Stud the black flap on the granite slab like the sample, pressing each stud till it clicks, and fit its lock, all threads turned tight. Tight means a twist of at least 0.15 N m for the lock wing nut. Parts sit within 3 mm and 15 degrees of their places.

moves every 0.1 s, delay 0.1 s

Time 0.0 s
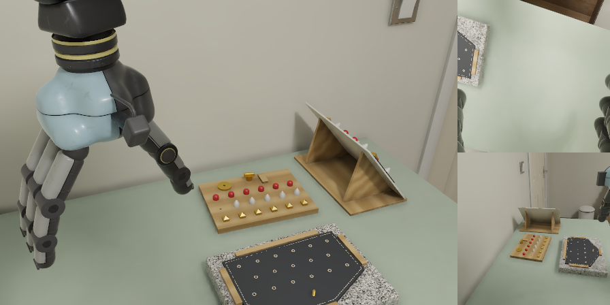C531 R466578354500600500418500443152t500408676i530590678m500590678r470590678e543440301

hold
Ri500503499r500503499
Ri500513494r500513494
Ri500520490r500520490
Ri500528483r500528483
Ri500522485r500522485
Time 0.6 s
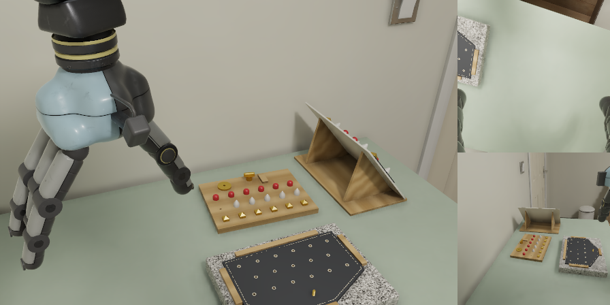C531 R466578354500600500418500443152t500408676i530606671m500590678r470606671e543440301

Ri500512491r500512491
Ri500506495r500506495
Ri500503497r500503497
hold
R504500503t500504500i500502498m500497500r500502498
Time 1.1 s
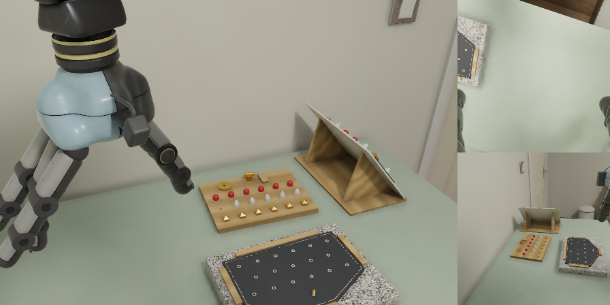C531 R466578354500600500418500443152t500407676i530622659m500590678r470622659e543440301

R510500508500501500500t500507500m500493500
R519500517500502500500t500510500m500490500
R529499526500502500500t500510500m500490500
R538499535500503500500t500510499m500490499
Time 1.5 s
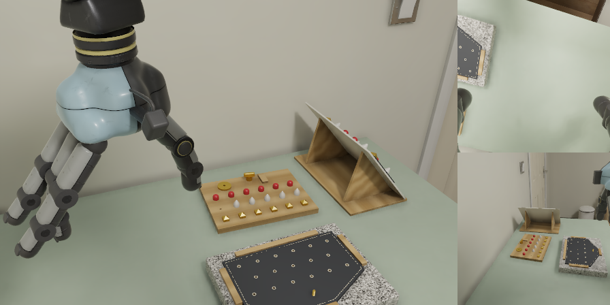C531 R472578359501600500417500445142t500416676i530622660m500581679r470622660e545440302

R545500540500504500500t500508499m500490499
R548500543500504500500t500507499m500489499
R549500544500504500500t500506500m500489500
R549500543500504500500t500507500m500489500
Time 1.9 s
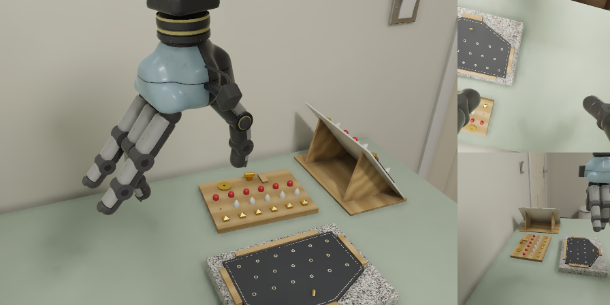C531 R490578376500600499414500449119t500426676i530622660m500568678r470622660e551440305

R549500543501504499500t500507500m500489500
R549500543501504499500t500508500m500489500
R548500543501504500500t500509500m500489500
R549500544500504500500t500509500m500489499
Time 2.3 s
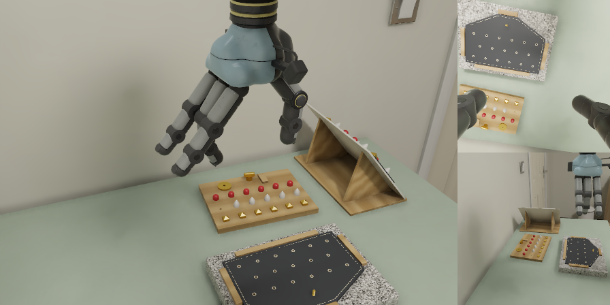C531 R510578394500600500411500454098t500433676i530622660m500555678r470622660e557441311

R549500543500504499500t500509500m500495501
R549500543501504499500t500509500m500496499
R549500543501504500500t500509500
R549499543501504500500t500509500
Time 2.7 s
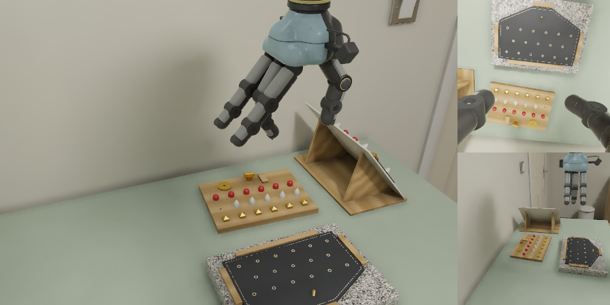C531 R531578412500600500409500459080t500443676i530622660m500547677r470622660e563444320

R548500543500504500500t500501500m500496499
R548500543501504500500t500507500i500500499m500485498r500500499
R549500543501504499500t500502500i500503497m500501500r500503497
R549500543501504499500m500501501
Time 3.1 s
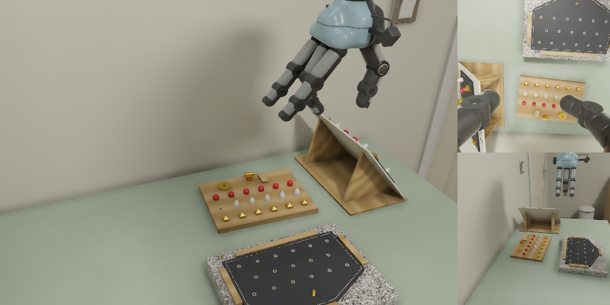C531 R551578430500600499407499464065t500449676i530620661m500538676r470620661e570450330

R548500543500504500500t500508499i500502498m500495499r500502498
R548501543501504500500t500502498i500503497m500504500r500503497
R549501542501504500500
R543507538501503499500i500503497r500503497
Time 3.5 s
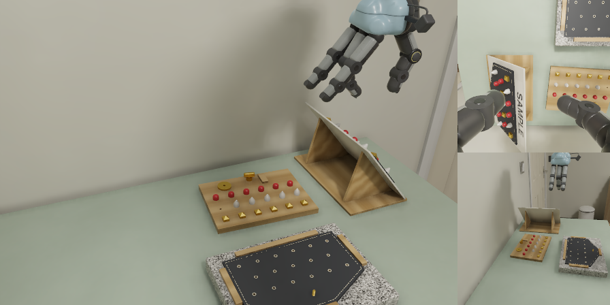C531 R572578448500600499405499470063t500454675i530619662m500540676r470619662e577458342

R536515533501503499500
R525523524501503500500i500503497r500503497
R515526513501502500500i500504497r500504497
R507523505
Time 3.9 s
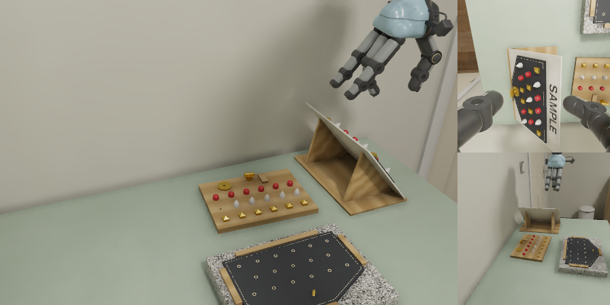C531 R585585460499600499403499474069t500452674i530617664m500545676r470617664e583469353

R501516502501501499500
R500508500i500505496r500505496
R500503500i500505496r500505496
Ri500504496r500504496
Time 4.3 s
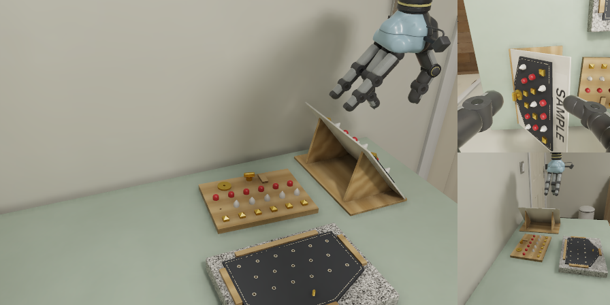C531 R587591461500600500403500475070t500452674i530621660m500545676r470621660e584473356

hold
hold
R494500498500502500500t500504494m500496494
R486500496500505501500t500507489m500493489
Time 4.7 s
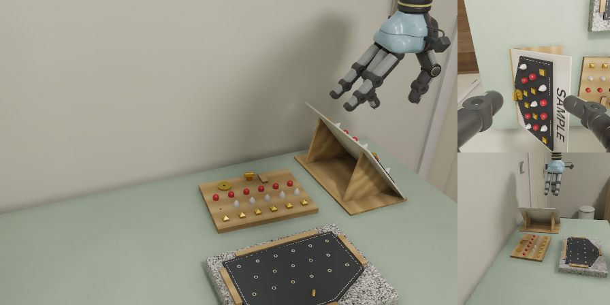C531 R587591461500600500403500475069t500452674i530621661m500545676r470621661e584473356

R472500493500510501500t500510485m500491485
R458500490500515501500t500510488m500491489e474492494
R444499487500519501500t500508492m500490494e466491492
R436499485500522502500t500505497m500490498e464491490
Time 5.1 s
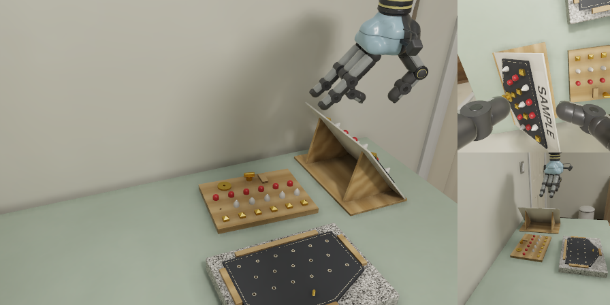C531 R573591458499600500400499492046t500464659i530620661m500533661r470620661e578471354

R434499484500524502500t500503500m500489500
R434500484500524502500t500503501m500489500
R432501484500524502500t500505502m500495500
R433504484500524502500t500508501m500495500
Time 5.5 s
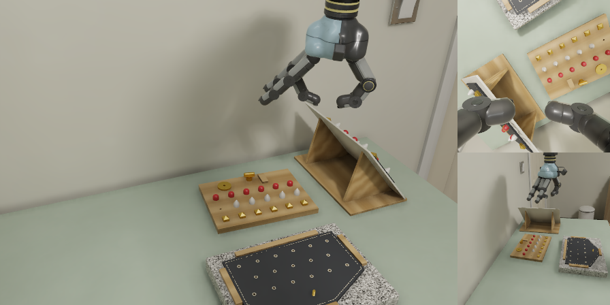C531 R546591451497600501404496526028t500469657i530620661m500521660r470620661e563467350

R434512484500524502500t500510500
R436520485501524502500t500500499m500496498
R441531486501524502500t500504497i500501499m500489495r500501499
R448540488501524502500t500501500i500504496m500500501r500504496
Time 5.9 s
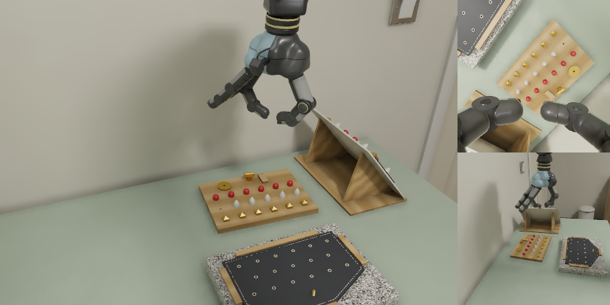C531 R518597445495600504419494559018t500476658i530620661m500517659r470620661e547468346

R458551490501524502500t500504501m500502502
R467558492502524501500t500500501m500504502
R477560494502523501500t500503501m500502501
R485557496502521501500e471530509
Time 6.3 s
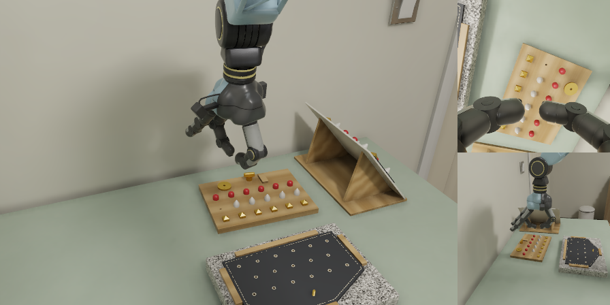C531 R502619441496600506445492583015t500478658i530620662m500516660r470620662e531477348

R493550498502517501500m500501500e477527509
R497541499502514501500e483523507
R500529500502510501500
R500519500501506501500
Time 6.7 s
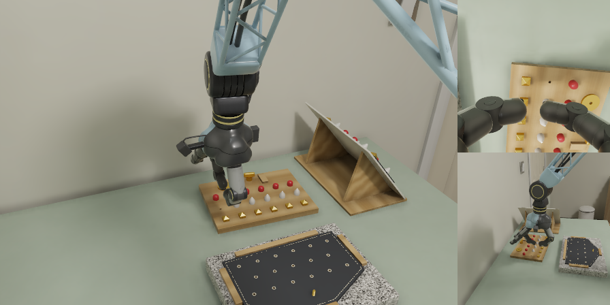C531 R499638440497600509466490594013t500480658i530620662m500517660r470620662e521488352

R500509500501503500500
hold
R500501500
hold
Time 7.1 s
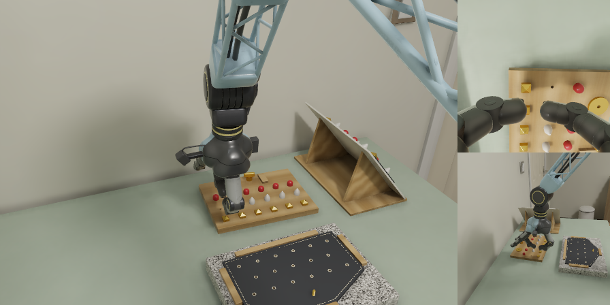C531 R498642440497599510470489595013t500480658i530620662m500517660r470620662e519492353

hold
R501505498
R502512495499500501500
R502518495
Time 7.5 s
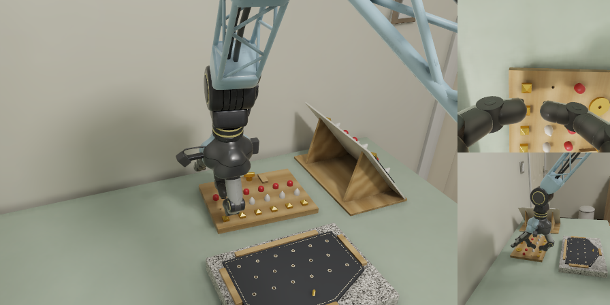C531 R499643440497599510470489595013t500480658i530620662m500517660r470620662e519492353

R501519498
R499517499
R500513499
R501507500
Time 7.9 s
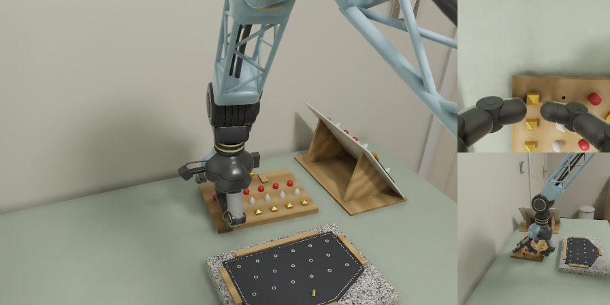C531 R499651439496600509470490595013t500480658i530620662m500517660r470620662e519496356

hold
hold
R500500500
R500501500
R500502500
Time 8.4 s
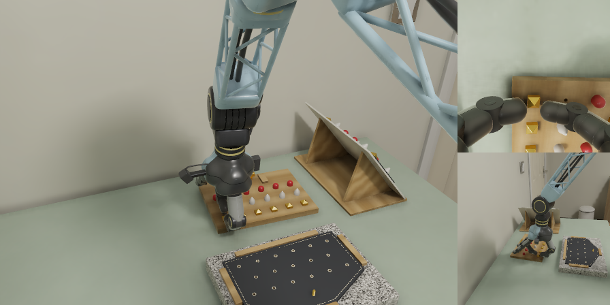C531 R499652439496599509470490595013t500480658i530620662m500517660r470620662e519497357

R500502500
R500502500
R500502500
R500503500
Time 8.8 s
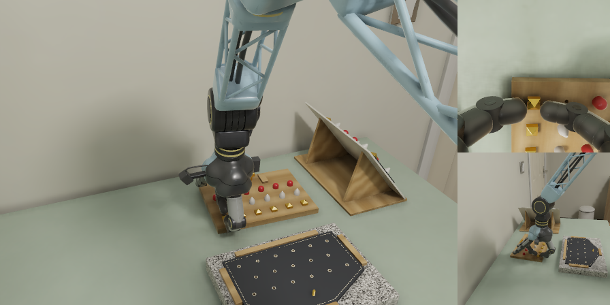C531 R499653439496599509470490595013t500480658i530620662m500517660r470620662e519498357

hold
R500500500
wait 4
Rt500500499
Rt500501500m500499500
R499499499501501499500t500504500m500496500
Rt500505500m500495500
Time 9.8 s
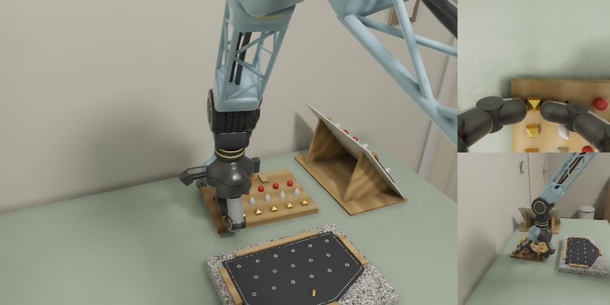C531 R499653439496599509470490595013t500481658i530620662m500517660r470620662e519498357

Rm500495500
Rt500504500m500495500
Rt500500499i500504496m500497498r500504496
Ri500502499r500502499
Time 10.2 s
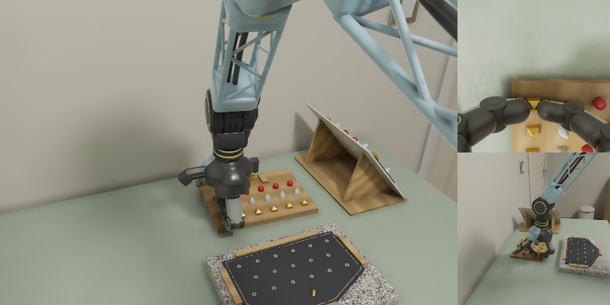C531 R499653439497599510471489595006t500484658i530620662m500514661r470620662e518498356

Rt500500498i500499500m500497497r500499500
Rt500501499i500499501r500499501
Rt500503499i500496503m500496498r500496503
R500498500t500504498i500492506m500493497r500492506
